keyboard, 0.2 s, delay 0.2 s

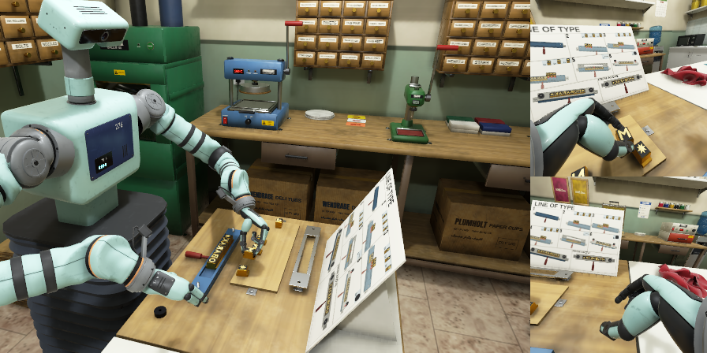R -138 531 592, 34 79 52, 84 0 -54, 22, tips 13 15 105, 13 64 105, 5 37 62. L -30 563 799, -21 76 -62, -94 1 33, 10, tips 13 -22 105, 13 -52 106, 6 -37 54. Base. Camera 631, 1 40 92, 100 -1 0

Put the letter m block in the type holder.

R> x1 L> a35 r1 s6 q2 x10
